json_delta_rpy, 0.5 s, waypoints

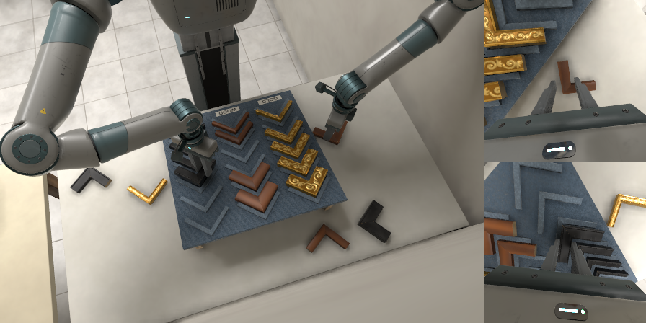R 434 -140 113, 21 0 -98, -69 -71 -15, 28. L 397 320 53, 0 0 -100, -74 67 0, 47. Base. Camera 818 -104 1086, -36 9 -93, 28 96 -2

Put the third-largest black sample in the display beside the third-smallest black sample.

{"right": {"position": {"x": -0.4, "y": -1.2, "z": -6.5}, "rotation": {"roll": -0.8, "pitch": -0.7, "yaw": -0.5}, "grip": 0.14}, "left": {"position": {"x": -1.6, "y": -0.8, "z": -19.9}}, "base": {"forward": -0.3, "left": -0.5, "turn_left": 0.0}}
